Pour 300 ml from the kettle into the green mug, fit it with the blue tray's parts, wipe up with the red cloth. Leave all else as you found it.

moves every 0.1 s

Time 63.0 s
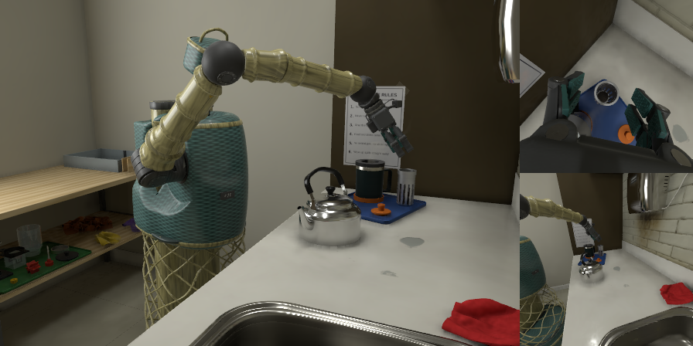C512 R614558594557582495490500400079e475491543

R506499495499501498500e502501501
Re500499501
hold
R500500500500500500500
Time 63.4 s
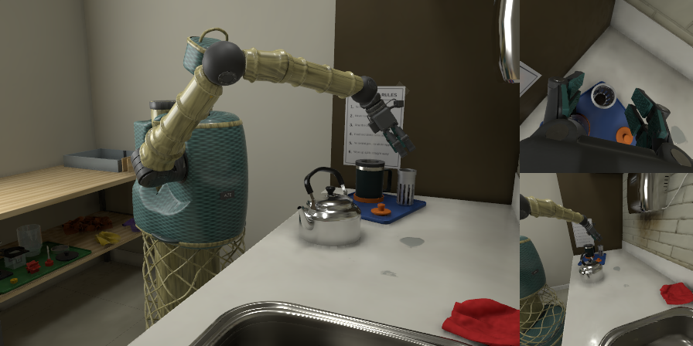C512 R615558593558581494489500401080e475491544

hold
R502504500
R504508500
R508516498
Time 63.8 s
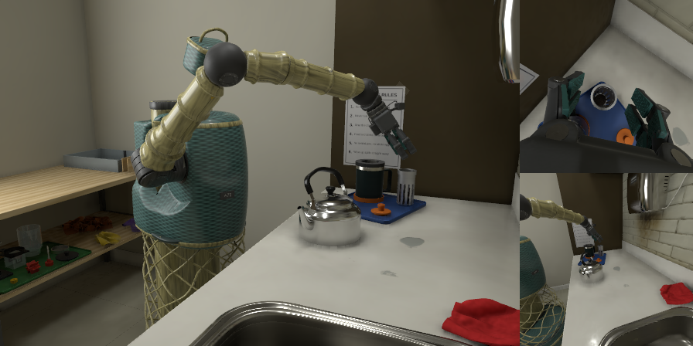C512 R616560593558581494490500401079e476492544

R510522497
R509524497
R508521498
R505513500e507508499
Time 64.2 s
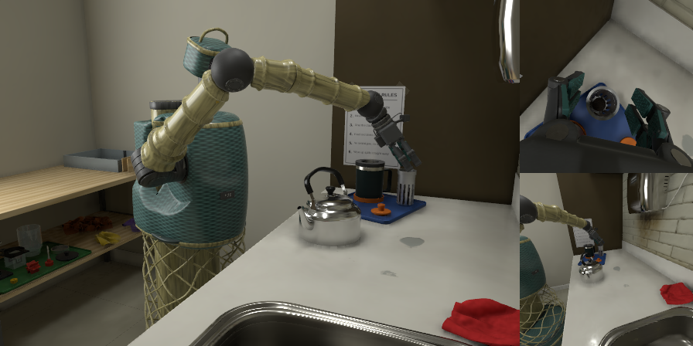C512 R620570592558581494490500401080e481496544

R502507500
hold
hold
R500500500500500500460
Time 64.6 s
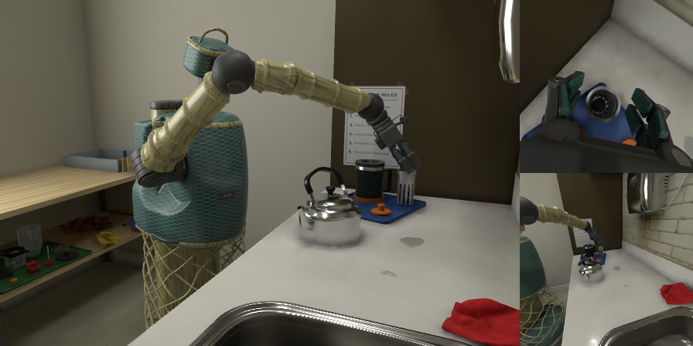C512 R620571592558581494490500401079e482497544

R500500500500500500460
R500500500500500500460
R500500501500500500460
R500500500500500500490
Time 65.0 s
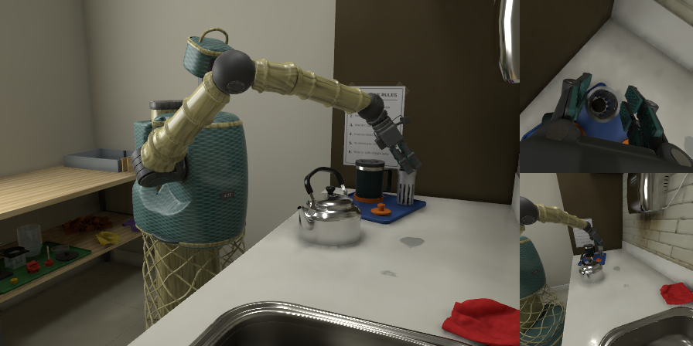C512 R621571592558581494490500401058e482497544

R500500500500500500490
R500500500500500500490
hold
hold
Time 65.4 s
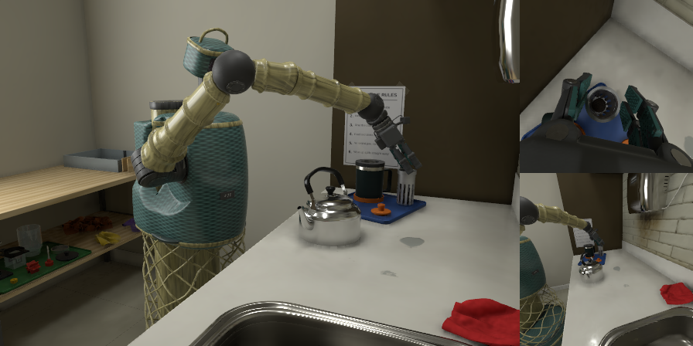C512 R621571592558581494490500401058e482497544

hold
hold
R500496500
R500491500
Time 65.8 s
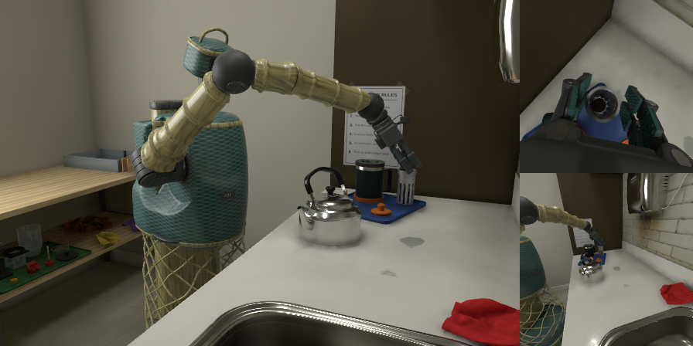C512 R621571592558581494490500401058e482497544

R499481502
R498472503500499500500
R497462505e493492501
R496456506500498500500e492491502
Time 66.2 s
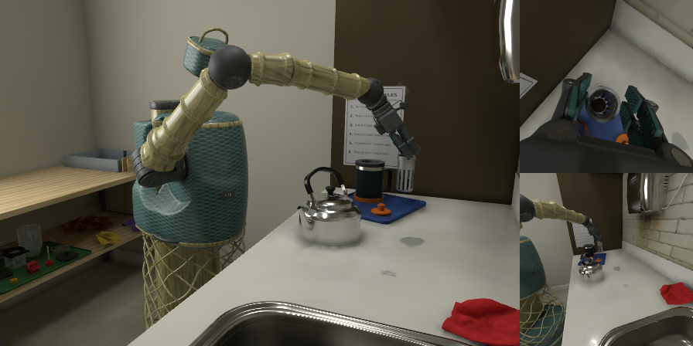C512 R620557594558581494491500400058e479494545

R496453507e492489504
R495452509500498500500e493489505
R494456512e493488507
R492461515500498500500
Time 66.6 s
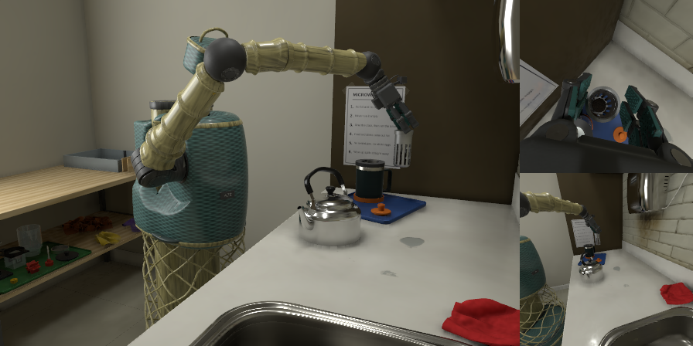C512 R617537598558581496493500400058e476489547

R488472522
R484482529500498500500
R482492533e493488509
R483499531500499500500e495491508
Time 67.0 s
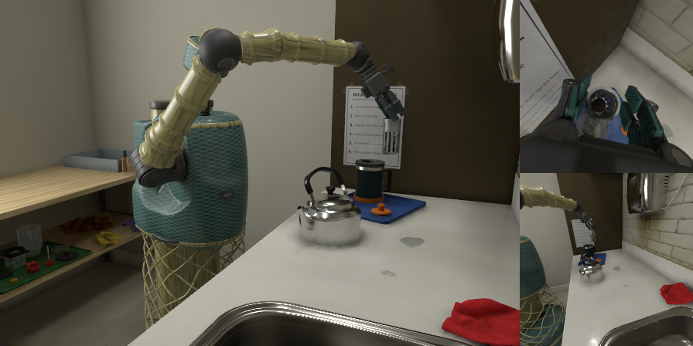C512 R610531610558581497496499400058e472483551

R488502523
R493501514
R497500507500499500500
hold
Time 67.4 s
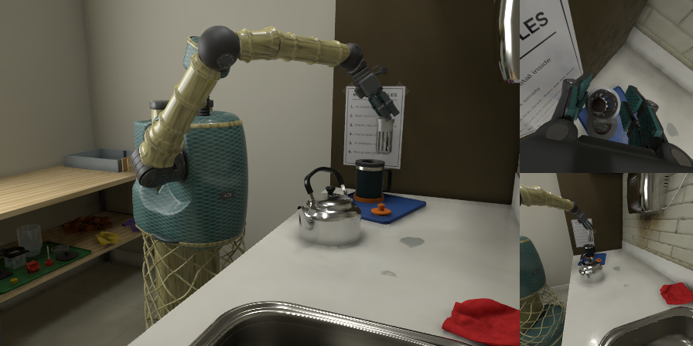C512 R608531616559581497497499400058e471480554

hold
hold
R496500498
R491500496
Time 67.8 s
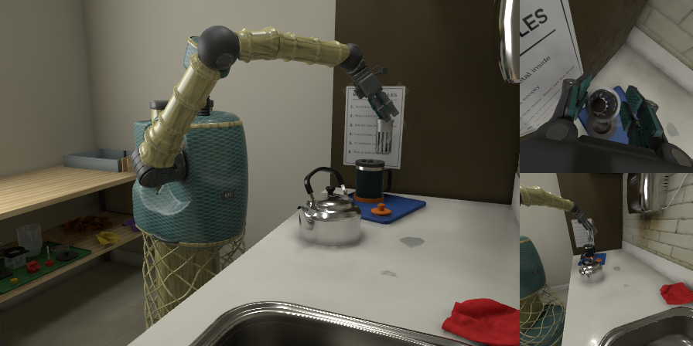C512 R607531615558581497497499400058e471480553

R483501492
R477502489
R476505488
R478507490e482501485
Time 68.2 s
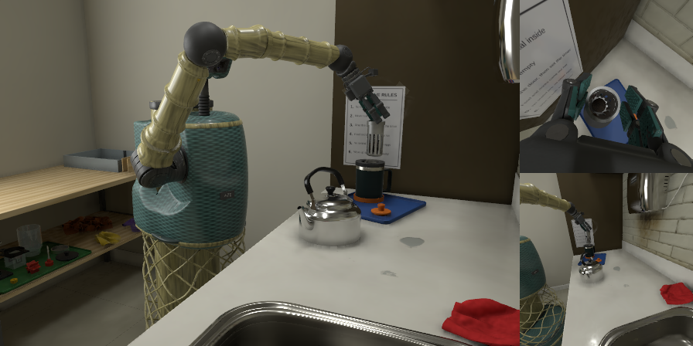C512 R598533611559581498497500400058e463479548

R486511494e490503488
R494516497
R498521499
R499525500
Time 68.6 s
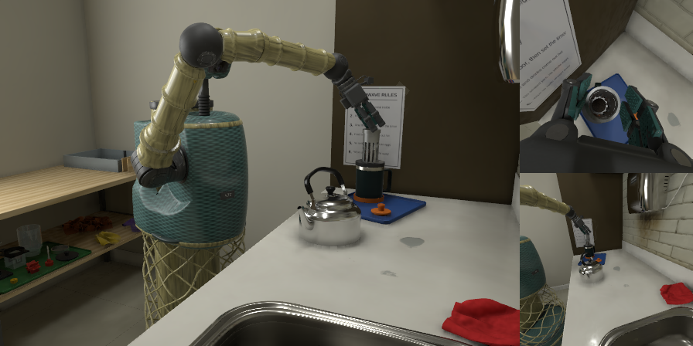C512 R594541609559581498497499400058e460480545

R500527500
R501529501
R501530501e507507497
R500529501e507507496
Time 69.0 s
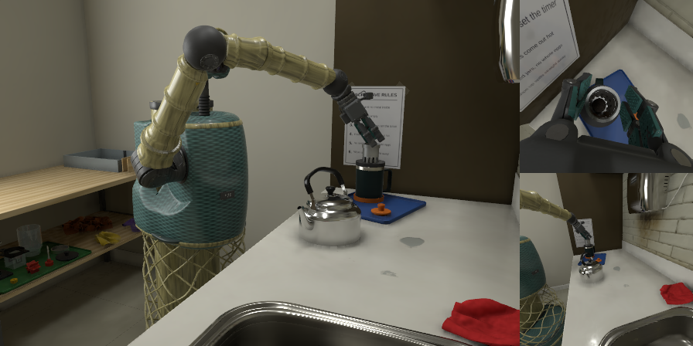C512 R594554609559581497497499400058e463481545

R499526500
R500522501
R500517501
R500513501
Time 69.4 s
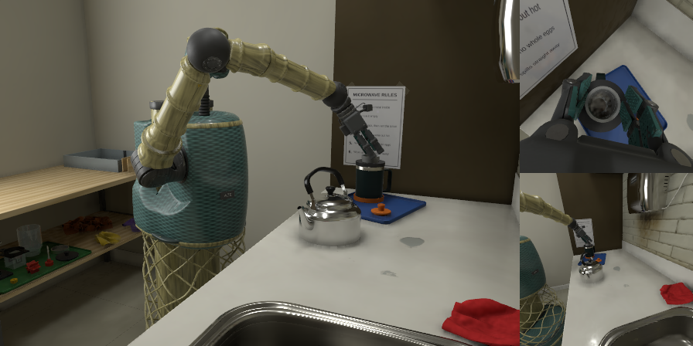C512 R594563609558581497497499400058e465483545

R500507501
R500503501
R500501500
R500501500
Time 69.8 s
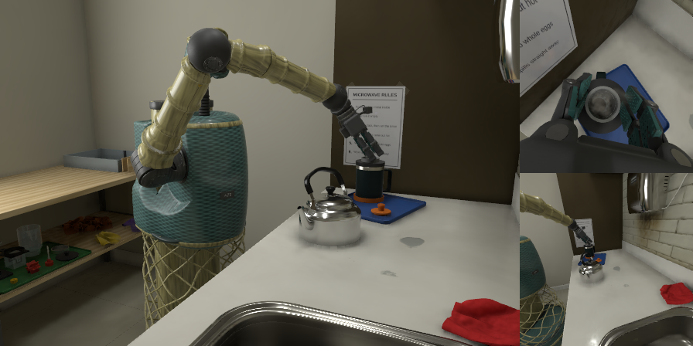C512 R594564609558581498497500400058e466483545

hold
hold
R500501501500500500521
hold
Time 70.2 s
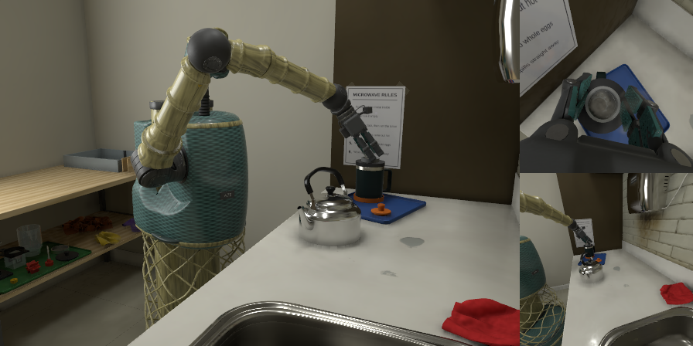C512 R594564609559581498497500400059e465483545

hold
hold
hold
hold
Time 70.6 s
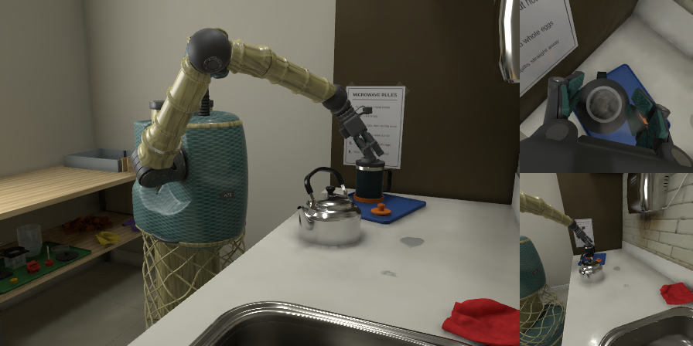C512 R594564609558581498497500400079e466483545

hold
hold
R500497500
R499494500
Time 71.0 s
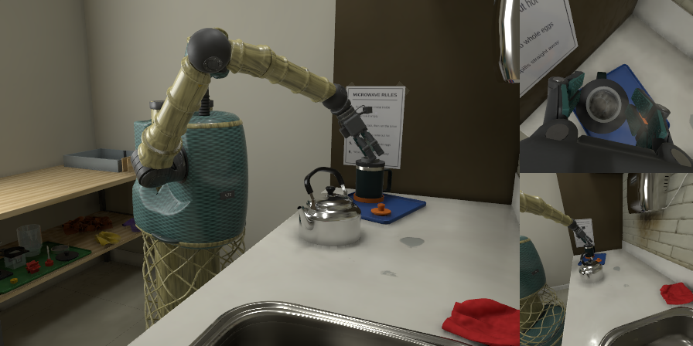C512 R594564609558581498497500400079e465483545

R499490500
R498487499e496500497
R497486494
R496486487500501500500
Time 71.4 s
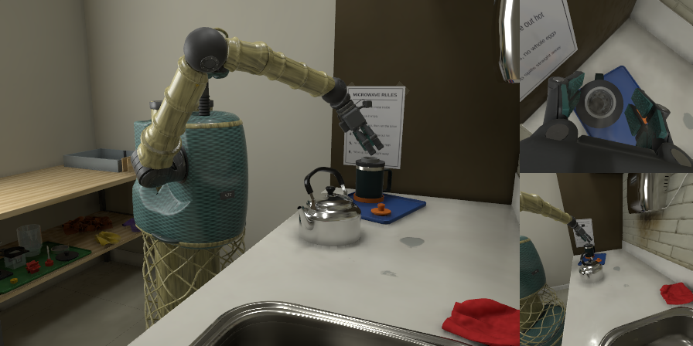C512 R593558607559581498496500400079e463483543

R495489474500503501500
R493493464500505501500
R493499457500505501500e482505482
R493504456500505501473e484508480
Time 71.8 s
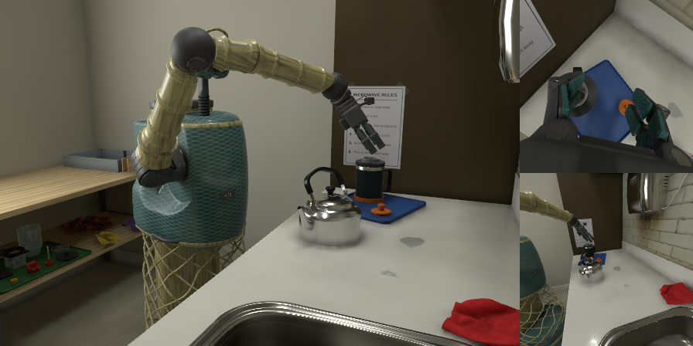C512 R591556591557582494490500401079e456483538

R494515459500506501500e488508483
R495526464500506501466e492508487
R495534469500506501500e497508491
R496538473500506501500e501508492
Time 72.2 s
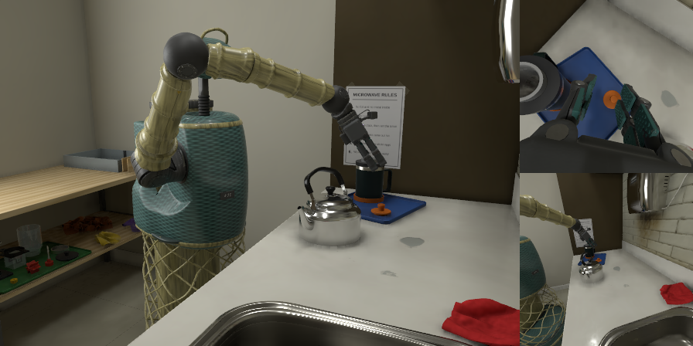C512 R588568576555583489481500402044e452487531

R497537477500506501500e503508493
R497533480500505501500e504507495
R497523486e502505497
R498513492499502500500e501503498
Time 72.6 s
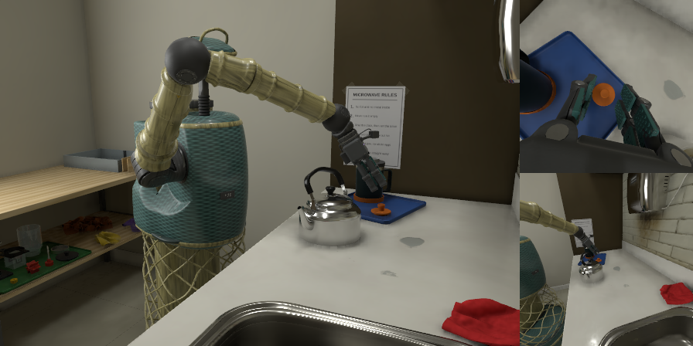C512 R587580568554583486475500403044e454490528

R499506497e501502499
Re501500500
hold
hold
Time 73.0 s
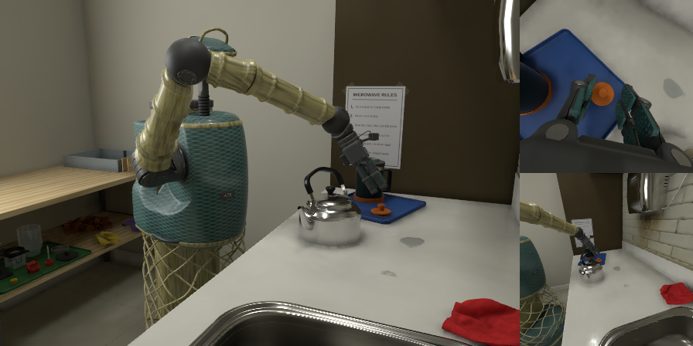C512 R587581568554583485475500403044e454491528

R503504500
R506509499
R509517498
R511522497
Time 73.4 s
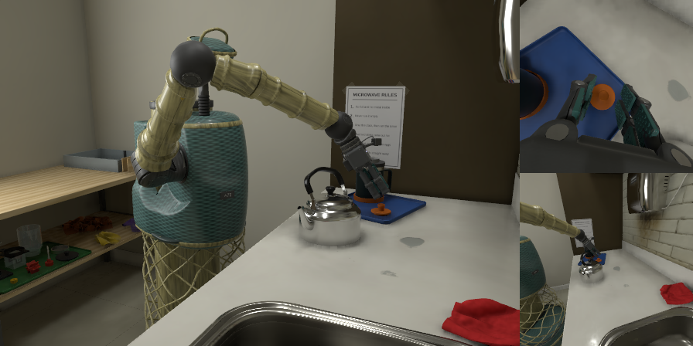C512 R589585567554583486475500403044e457492528

R511523497
R509520498e513511498
R505515499
R502508499
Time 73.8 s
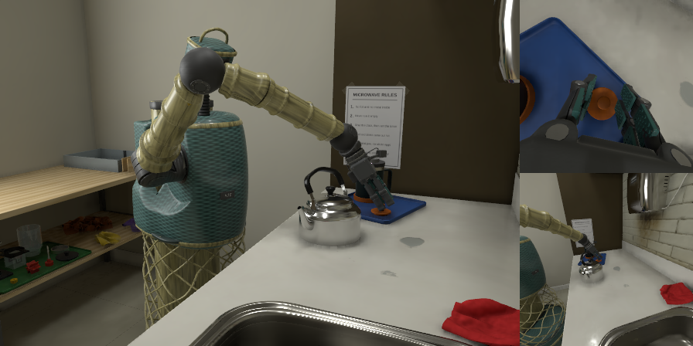C512 R593594566554583486475500403044e463497528

R500502500500500500500
hold
hold
R500499500500500500460
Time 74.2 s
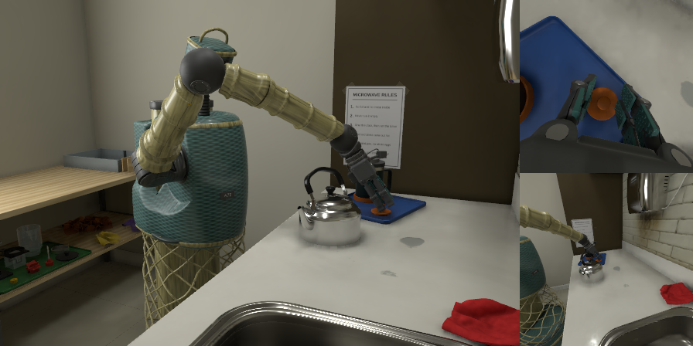C512 R593594566554583486475500403044e463497528

R500499500500500500460
R500500500500500500460
R500500500500500500477
hold
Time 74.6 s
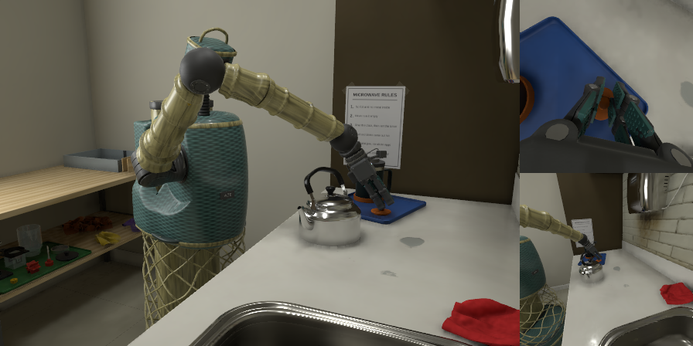C512 R593594566554583486475500403016e463497528

hold
hold
hold
hold
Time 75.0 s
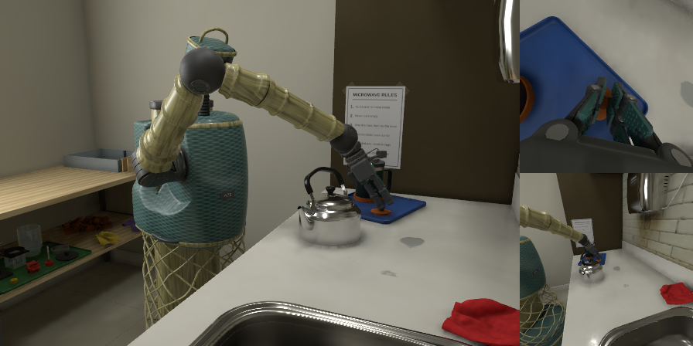C512 R593594566554583486475500403013e463497528

R500495501
R500489502500499500500
R500478506500498500500
R500468510500497500500e491492502
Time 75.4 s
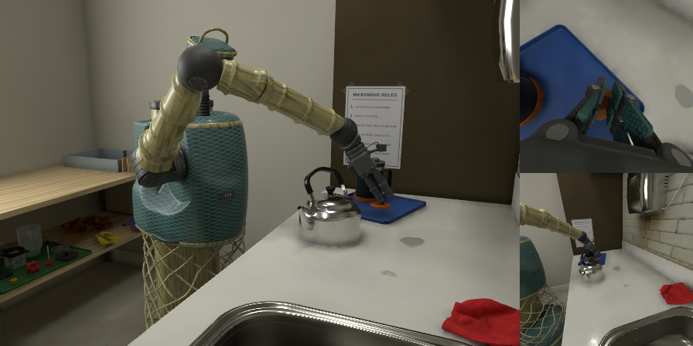C512 R593587568554583487477500403012e461495529

R500458514500496500500e490492502
R500453518500494500500e490491503
R501453523500493500500e492490505
R501456526500493500500e496491506
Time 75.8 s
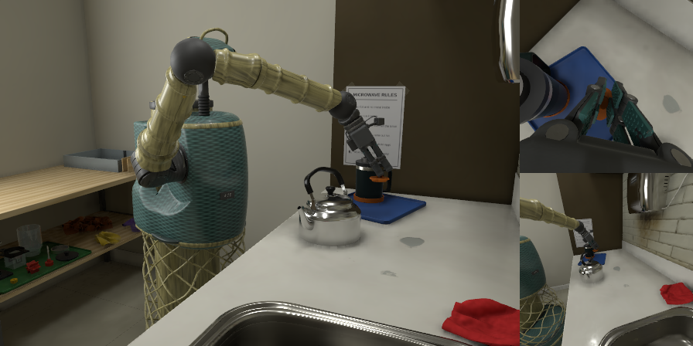C512 R593570575555583491484499401012e457491530

R501462531500494500500e500491508
R501468536501494500500
R502475538500494500500
R502479536500494500500
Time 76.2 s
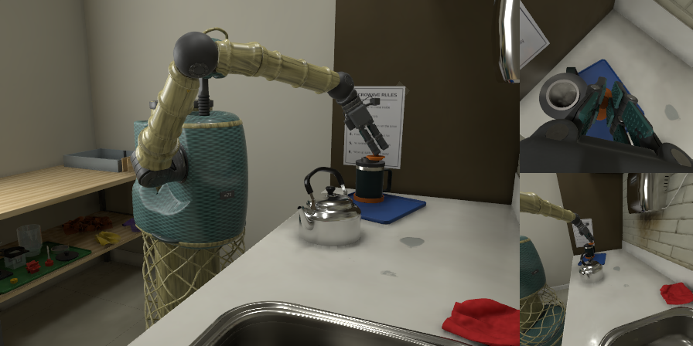C512 R594555592555583496494499400012e458486535

R501486526500496500500
R500491515
R500496506
R500498502500499500500
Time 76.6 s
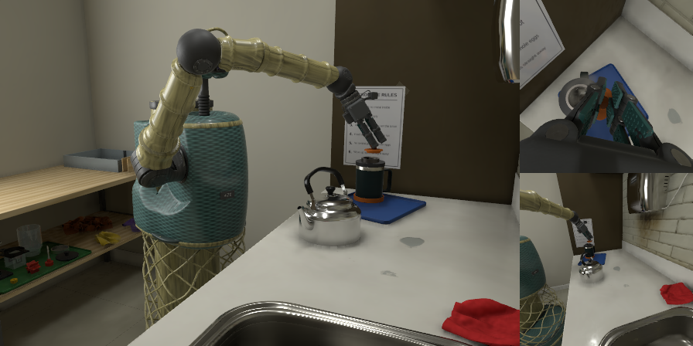C512 R594551598555583498497499400012e459484539

hold
R500500500
R500500501
R500500504
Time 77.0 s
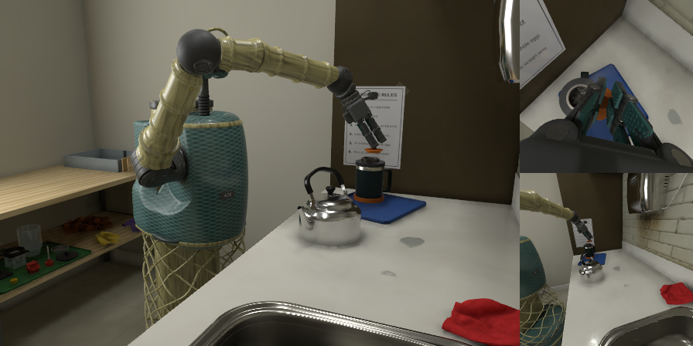C512 R594551598555583498497499400012e460484538

R501500508
R502502516e507499507
R502504521e510498510
R502507521e509497511
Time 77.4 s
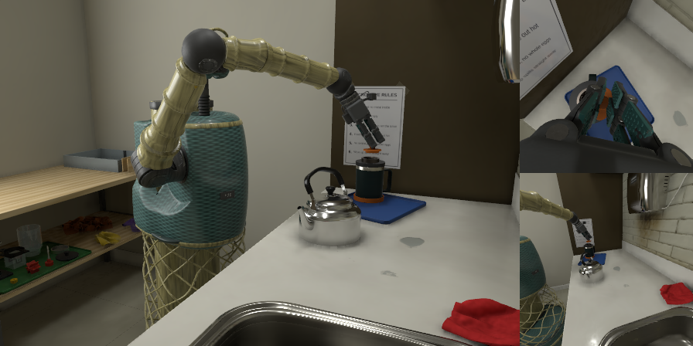C512 R594552604555583498497499400012e462484541

R501509518e508498509
R500511510
R500511504501500500500
R500510501
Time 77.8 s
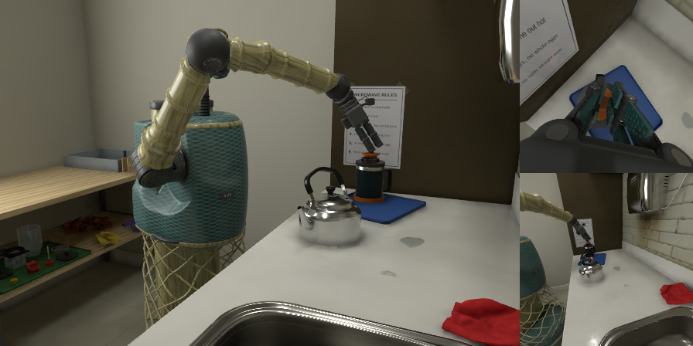C512 R595557609555583498497500400012e465483544

R501509501
R500506501
R500504500
hold
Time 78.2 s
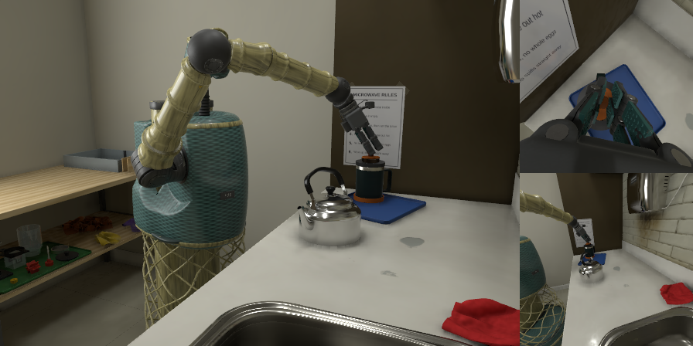C512 R595560609555583499497500400012e466484544

hold
R500501500499500500531
hold
hold
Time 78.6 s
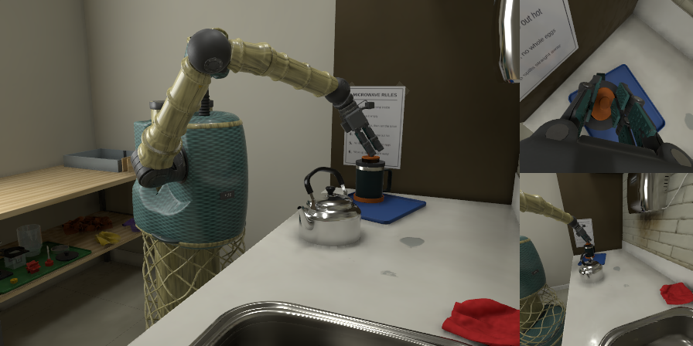C512 R595560609556583498497499400041e466483544

hold
hold
hold
hold
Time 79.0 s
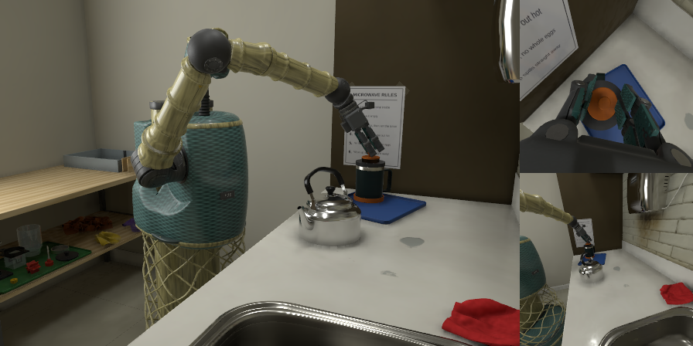C512 R595560609556583498497499400044e466483544

hold
R500496500
R499491500
R498485500
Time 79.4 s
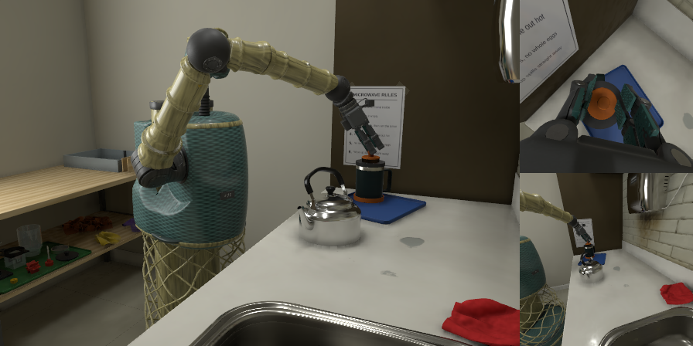C512 R595558609555583498497499400044e465483545

R498480498
R498479490500501500500e492499495
R498482480500502500500e490501491
R499490466500504500500e487503487
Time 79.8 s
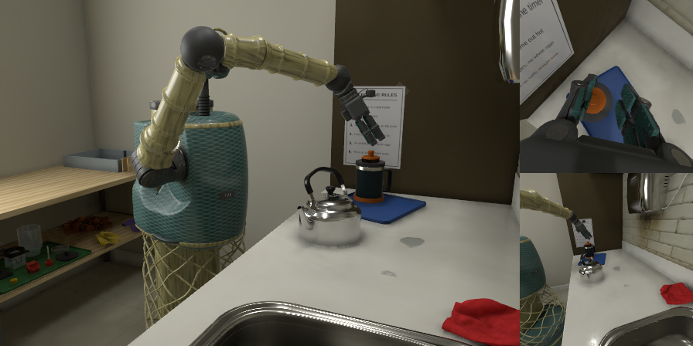C512 R594549602555583497495499400044e461482543

R499497455500505499504e485504484
R499503449499506499500e484506481
R499505445499507499506e484508481
R500505444500507499500e485509482
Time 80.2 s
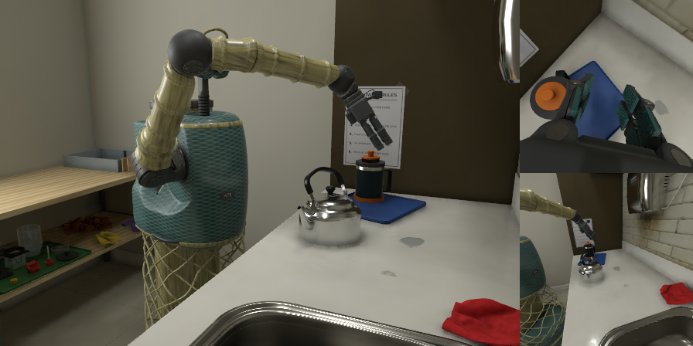C512 R593550583556582492487499401051e455485535

R500505444499506499500e485508483
R499505444499507499500e486508484
R499506444499507499505e487509484
R499505445499507499500e488510485
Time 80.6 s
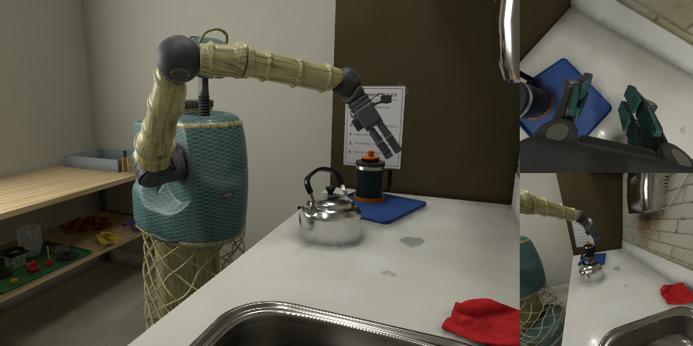C512 R593552559556581486478499403056e449489527

R499505444499507499503
R499505445499506499500
R499504444499506499500e491511487
R499503445500507499500e493512487
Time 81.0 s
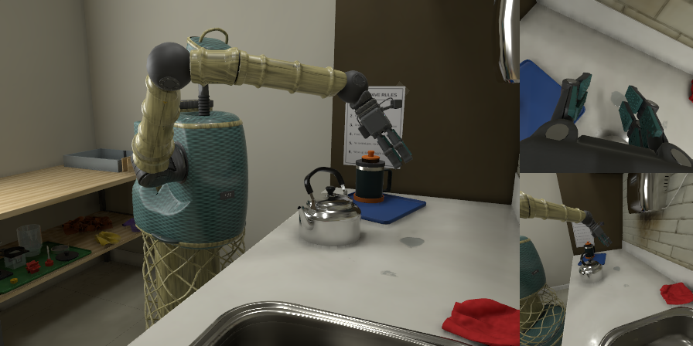C512 R593554534556581480469498405059e444494521

R499502444499507499500e494511489
R499500445499507499500e495510490
R499501445499507499503e497511490
R499501445499507499500e498511491
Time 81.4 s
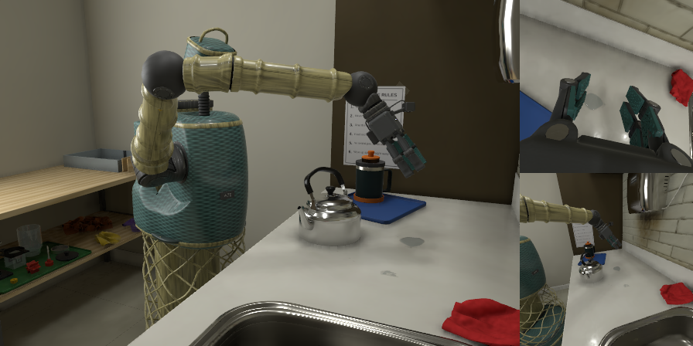C512 R593555507554580473458499409062e442499516

R499503445499507499500e499512491
R499506445499507499500e501513491
R499510446499507499500
R499514447499506499500
